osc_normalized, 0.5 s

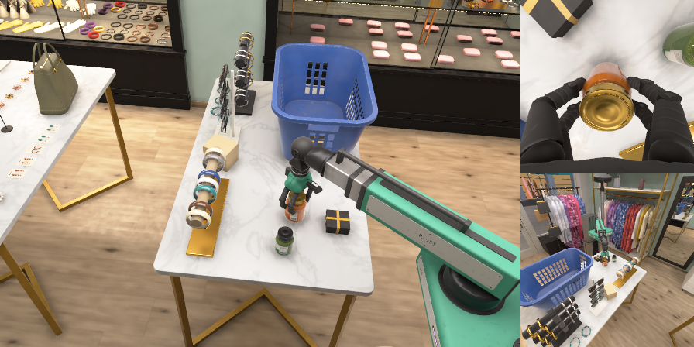R 501 -352 73, 0 0 -100, 60 80 0, 56, tips 19 -37 147, 18 35 147, -18 35 147, -18 -35 146. Camera 560 616 1135, 5 -72 -69, -99 -10 3

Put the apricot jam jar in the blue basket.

[-0.002, 0.000, 0.299, 0.000, 0.000, 0.000, 0.35, 0.000, 0.000, 0.000, 0.000, 0.000, 0.000, 0.000, 0.000, 0.000, 0.000, 0.000, 0.000]
